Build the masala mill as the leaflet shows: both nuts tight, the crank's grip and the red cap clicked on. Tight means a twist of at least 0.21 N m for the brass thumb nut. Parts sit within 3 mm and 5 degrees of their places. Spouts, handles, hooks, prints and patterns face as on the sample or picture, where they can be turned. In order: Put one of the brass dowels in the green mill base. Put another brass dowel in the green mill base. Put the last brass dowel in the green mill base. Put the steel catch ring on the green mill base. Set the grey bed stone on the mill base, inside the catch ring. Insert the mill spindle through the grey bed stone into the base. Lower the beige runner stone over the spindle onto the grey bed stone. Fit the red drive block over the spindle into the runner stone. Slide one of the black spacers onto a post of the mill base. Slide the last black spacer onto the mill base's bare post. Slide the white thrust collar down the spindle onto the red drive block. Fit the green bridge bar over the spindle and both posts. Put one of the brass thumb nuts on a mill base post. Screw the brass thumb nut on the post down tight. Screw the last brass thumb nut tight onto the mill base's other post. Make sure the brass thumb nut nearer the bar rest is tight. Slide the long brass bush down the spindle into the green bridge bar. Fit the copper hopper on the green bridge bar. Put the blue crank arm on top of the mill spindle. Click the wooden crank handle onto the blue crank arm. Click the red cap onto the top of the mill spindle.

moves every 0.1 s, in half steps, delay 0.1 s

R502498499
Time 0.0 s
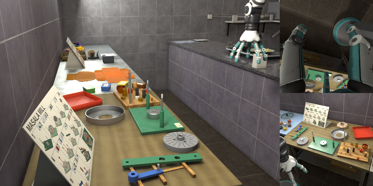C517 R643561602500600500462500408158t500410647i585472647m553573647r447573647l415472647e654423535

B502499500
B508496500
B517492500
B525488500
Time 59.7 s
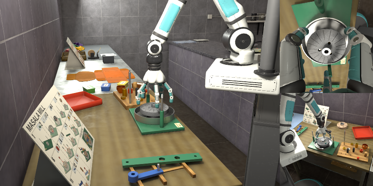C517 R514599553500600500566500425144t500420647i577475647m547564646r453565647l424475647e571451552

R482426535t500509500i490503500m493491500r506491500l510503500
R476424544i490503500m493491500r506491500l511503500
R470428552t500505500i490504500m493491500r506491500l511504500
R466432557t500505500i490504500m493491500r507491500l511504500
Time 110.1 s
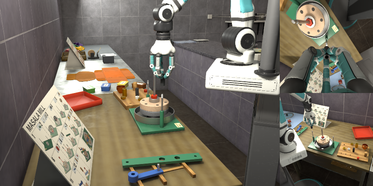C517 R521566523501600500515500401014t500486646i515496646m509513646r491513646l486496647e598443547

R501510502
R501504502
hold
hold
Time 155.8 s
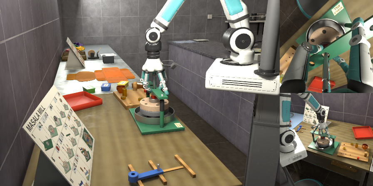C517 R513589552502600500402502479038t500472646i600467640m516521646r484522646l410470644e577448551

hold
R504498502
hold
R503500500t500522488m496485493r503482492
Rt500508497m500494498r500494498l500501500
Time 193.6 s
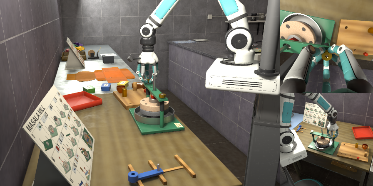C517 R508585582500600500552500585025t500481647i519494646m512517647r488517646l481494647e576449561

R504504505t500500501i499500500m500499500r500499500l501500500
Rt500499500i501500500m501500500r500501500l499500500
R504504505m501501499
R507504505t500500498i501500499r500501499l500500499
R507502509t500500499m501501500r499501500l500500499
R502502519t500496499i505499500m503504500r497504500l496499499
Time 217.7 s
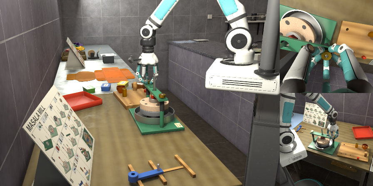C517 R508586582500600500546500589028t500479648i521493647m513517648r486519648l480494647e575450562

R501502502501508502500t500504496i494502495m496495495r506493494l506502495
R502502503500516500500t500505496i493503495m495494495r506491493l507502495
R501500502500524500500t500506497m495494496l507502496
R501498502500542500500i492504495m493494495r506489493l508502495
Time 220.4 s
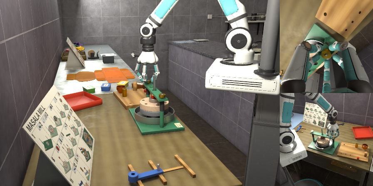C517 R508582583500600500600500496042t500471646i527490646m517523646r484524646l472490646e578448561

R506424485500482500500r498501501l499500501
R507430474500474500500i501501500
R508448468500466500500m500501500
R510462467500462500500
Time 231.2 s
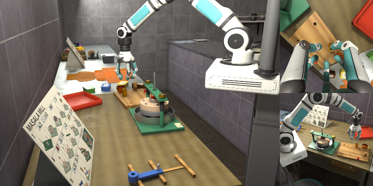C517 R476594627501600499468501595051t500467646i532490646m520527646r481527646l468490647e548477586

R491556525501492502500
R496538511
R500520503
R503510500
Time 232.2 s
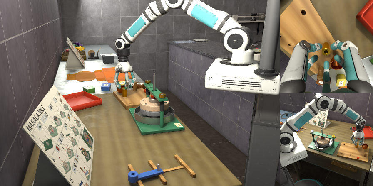C517 R473606632500600500464500593051t500467646i532490646m520527646r481527646l468490647e545484590

R503496498
hold
hold
hold
R503506500t500503500i497501500m498498500r501498500l504501499
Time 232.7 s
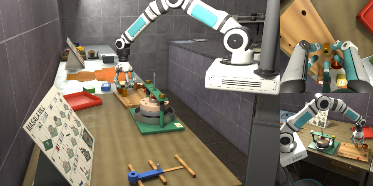C517 R474606632500600500464500593051t500467646i532490646m520527646r481527646l468490647e545483589

R503514498t500504500i496502500m497497500r502496500l505502499
R503520498t500504500l505502500
R503520498t500504500i496501500m498497500r502496500l504501500
R503516500501500502500t500504500i496501500m498497500r503497500l504501500
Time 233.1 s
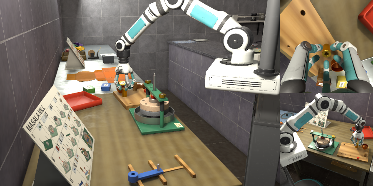C517 R474609631500600500464500593043t500471646i528491646m517524646r482524646l473491646e544486590

R503510500t500504500i496501500m498497500r503497500l505501500
R503504500t500504500i496501500m498497500r503497500l504501500
Rt500504500i496501500m498497500r503496500l504502500
Rt500504500i496501500m498497500r502496500l504502500
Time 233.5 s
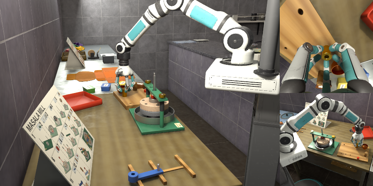C517 R474612632500600500464500593034t500476646i524492646m515521646r485521646l477492646e543486590

Rt500504500i496502500m498497500r503496500l504502500
Rt500504500i496502500m498497500r503496500l505501500
Rt500504500i495502500m498496500r503496500l505501500
Rt500499500i499500500m497496500r500500499l500500499
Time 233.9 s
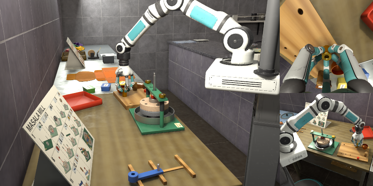C517 R474612632500600500464500593026t500480647i520494647m513518647r488517647l481494647e543486590

Rt500504497i493502496m496495497r504494496l507502496
Rt500512493i483506489m490487490r511485489l518506489
Rt500519489i475508483m486480484r516478484l526508483
R502494499i476508485l525508484
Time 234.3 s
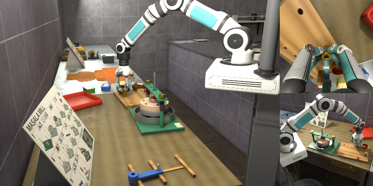C517 R474612632500600500464500593023t500481646i518494646m512516646r489516646l482494646e543486590

R502480499m486482486r514480485
R503462498t500517491
R507440489
R512418480t500518490i475509484m485480485r515478484l526508483
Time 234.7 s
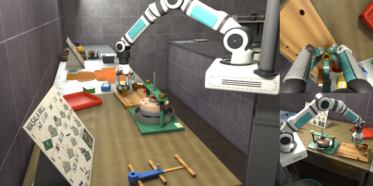C517 R474607631500600500464500593022t500482646i518494646m512516645r489516646l483494646e546482588

R522410463t500519488i473509482m484479483r516477482l528509481
R528410448
R531416440l528508481
R533422436
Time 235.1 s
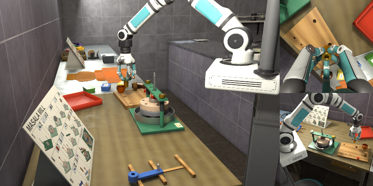C517 R478588622499600501464499593022t500482646i518494646m512516645r489516646l483495646e555467580

R537428430
R540430428
R540434425
R541438422
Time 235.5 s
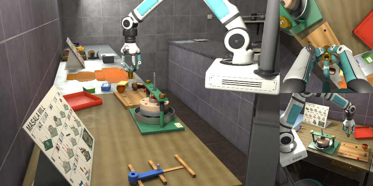C517 R486573607499600501464499593022t500482646i518494646m512516645r489516646l483495646e567455569

R542440421
R542442421
R544446420
R544448417
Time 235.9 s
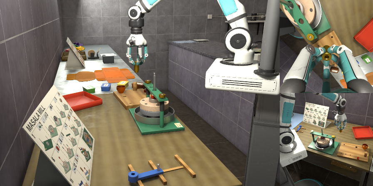C517 R495561590499600501464499593022t500482646i518494646m512516645r489516646l483495646e582447560

R544450417
R544452417
R546456416
R546460416
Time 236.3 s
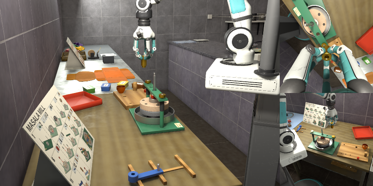C517 R505551571499600501464499593022t500482646i518494646m512516645r489516646l483495646e597443553

R544472420
R538486429
R526504452
R514516476
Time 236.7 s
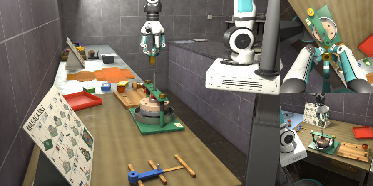C517 R514546555499600501464499593022t500482646i518494646m512516645r489516646l483495646e607442551

R507516492
R502508499
hold
R501500502
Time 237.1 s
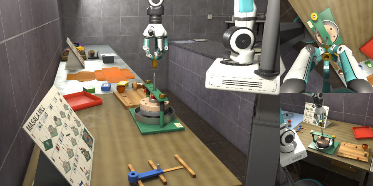C517 R515549552500600500464500593022t500482646i518494646m512516645r489516646l483495646e606442551

hold
Rm483479483r515476483
hold
hold
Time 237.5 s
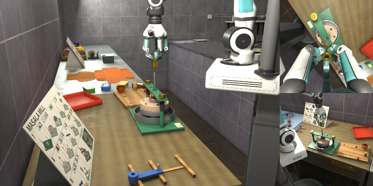C517 R514550552500600500464500593022t500482646i518494646m511516645r489515646l483494646e606442551

hold
R502498503
hold
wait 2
R503506500
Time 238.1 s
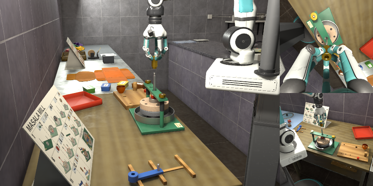C517 R514550553500600500464500593022t500482646i518494646m511516645r488515646l483494646e606442551

R501516502
R501520502502500499500
R501520502
R501516502m484478483r516476482
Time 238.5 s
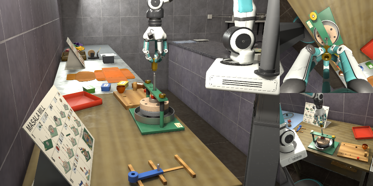C517 R514553552500600501464499593022t500482646i518494646m511516645r488515646l483494646e603442551

R502514503
R504512502
R504512502
R501512502
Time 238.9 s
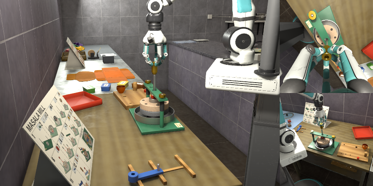C517 R514557553500600501464499593022t500482646i518494646m511516645r489515646l483494646e602442551

R501512502
R504508502
hold
hold
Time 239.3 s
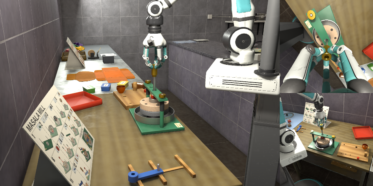C517 R514560553500600501464499593022t500482646i518494646m511516645r489515646l483494646e600443551

R501496502
R501500502
R501512502
R503530500
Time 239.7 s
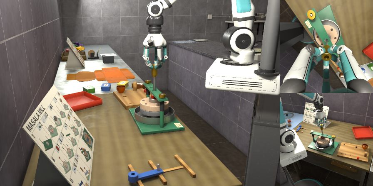C517 R514560553500600501464499593022t500482646i518494646m511516645r489515646l483494646e599443551

R503548500
R504560502
R504556502
R502544503
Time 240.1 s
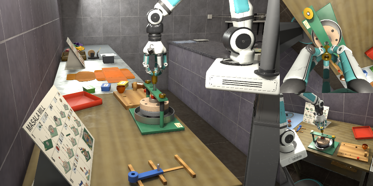C517 R515572553501600501464499593022t500482646i518494646m511516645r489515646l483494646e592444551

R501532502
R504524502
R504512502
hold
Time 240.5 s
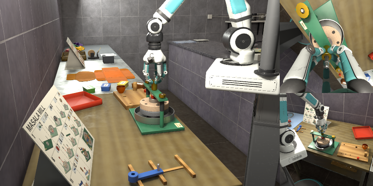C517 R514579553500600501464499593022t500482645i518494646m511516645r489515646l483494646e587445551

hold
R503500500
Rt500510495i486504492m492488492r509487492l515505491
Rt500499500i499500500m500499500r500499500l501500500
Ri501500500m500501500r499500500l499500500
Rr499500500
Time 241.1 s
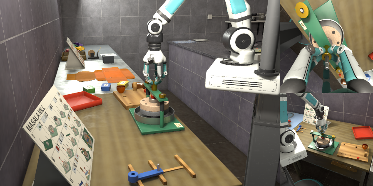C517 R514578553500600501464499593024t500480646i519494646m512517646r488516647l482494647e587445551

R504500502t500500499i500500499m500500499r500500499l500500499
Rt500499499i500500499m500500499r500501499l499500499
Rt500495500i504499500m503504500r497504500l495498500
R501496502t500490501i509497500m506508500r494508500l490496500
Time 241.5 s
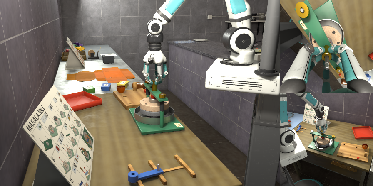C517 R515579553500600501464499593028t500478645i521493646m513518645r487518646l480494646e587445551

R501486502t500487501i513496500m508511501r493510500l488496500
R503472500t500488501i512496501m508511501r493510501l488496501
R502452503t500489501i512496501m507510501r493510501l488496501
R501432504t500489500i511496500m507509500r493509500l489496500
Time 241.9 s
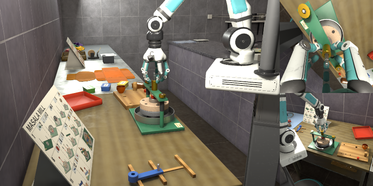C517 R514573553500600501464499593057t500463647i534489647m522530647r479529647l466489647e592444551

R493426521t500489500i511496500m507509500r493510500l489496500
R482434545m504506500
R472454568l495499500
R461474584
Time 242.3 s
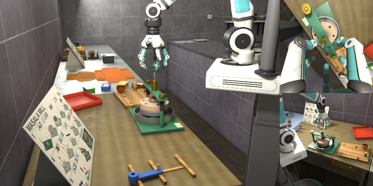C517 R511559561500600501464499593078t500453647i544485646m528538647r472538647l456485647e597443552

R457494595
R457508597
R457516597500500500500
R459520596
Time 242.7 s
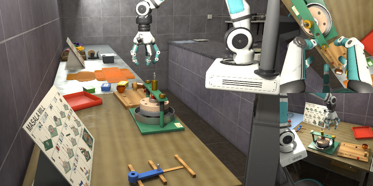C517 R500560582501600500464500593079t500453647i545485646m528538647r472539647l455485647e585446558

R459526593
R460528592
R460532592
R460534592
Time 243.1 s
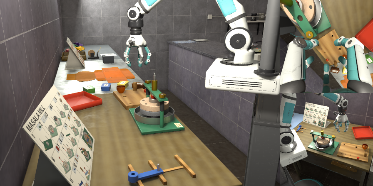C517 R491567602501600500464500593079t500453647i545485646m528539647r472539647l455485647e571452567

R461536589
R461538589
R462540588
R464544587
